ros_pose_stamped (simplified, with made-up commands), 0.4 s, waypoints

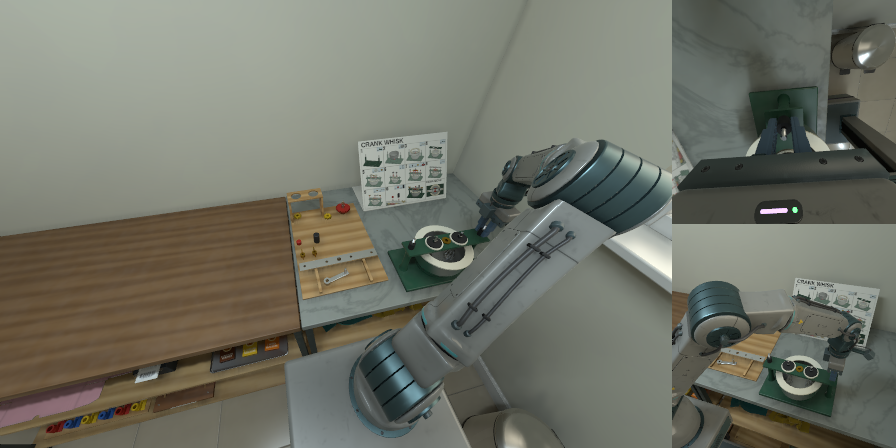R 367 -460 153, 0 0 -100, -100 3 0, 19. Base. Head -14 46. Camera 2 130 696, 68 -17 -72, -25 -97 0
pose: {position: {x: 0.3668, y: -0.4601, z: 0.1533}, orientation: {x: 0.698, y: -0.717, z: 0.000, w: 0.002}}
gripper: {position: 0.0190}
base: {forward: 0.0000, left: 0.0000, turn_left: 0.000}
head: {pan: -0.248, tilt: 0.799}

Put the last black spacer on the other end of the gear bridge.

pose: {position: {x: 0.3670, y: -0.4601, z: 0.1523}, orientation: {x: 0.701, y: -0.713, z: 0.000, w: 0.002}}
gripper: {position: 0.0300}
